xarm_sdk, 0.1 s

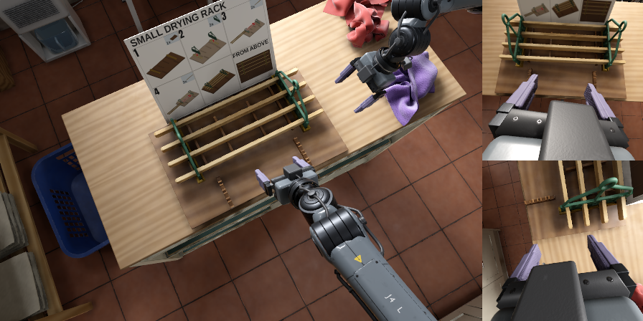R 433 50 1049, 21 37 -91, 88 -48 1, 94. L 484 367 1090, 57 -32 -76, -57 -82 -9, 94. Base. Camera 451 585 1880, 15 -23 -96, -83 -56 0
right.set_servo_cartesian([432.9, 50.3, 1049.3, 179.5, -25.1, 61.4])
right.set_gripper_position(848)
left.set_servo_cartesian([483.8, 366.7, 1089.8, -173.1, -40.4, -39.6])
left.set_gripper_position(850)
base.move(0.0, 0.0, 0.0)

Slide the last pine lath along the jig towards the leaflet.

finish()
